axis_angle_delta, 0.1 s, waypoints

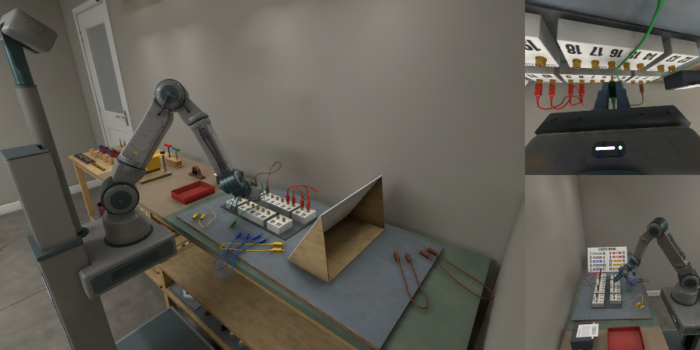R 520 -203 107, 74 21 -64, -27 96 0, 12. Base. Camera -227 -967 629, 67 65 -36, 68 -73 -4

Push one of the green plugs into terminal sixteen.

position: 0.1 0.1 -1.0; gripper: 0.0
base: 0.0 0.0 0.0
